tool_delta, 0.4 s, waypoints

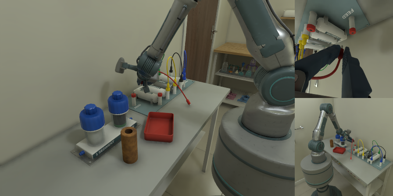R -36 355 860, -17 61 77, -97 -25 -2, 11. Base. Camera 508, 0 46 89, 100 0 0

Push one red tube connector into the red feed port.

R514517515510509492489 B500500500
